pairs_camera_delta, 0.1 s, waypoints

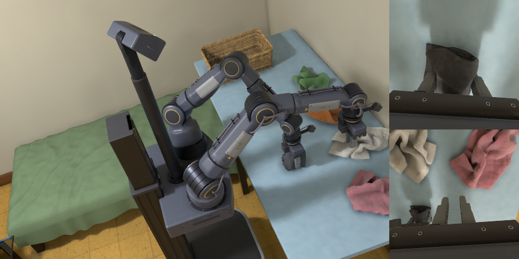R 571 46 1512, 22 70 68, 25 63 -73, 20. L 422 128 1754, 22 69 69, 25 64 -73, 55. Base. Camera 2201, -22 -70 -68

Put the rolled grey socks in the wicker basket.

R: rotation rx=+0.2 ry=-0.4 rz=-0.3 | L: position x=+0 y=+1 z=+0 rotation rx=+0.0 ry=-0.1 rz=+0.0 grip=-14 | base forward=+0 left=+0 turn_left=+0.0
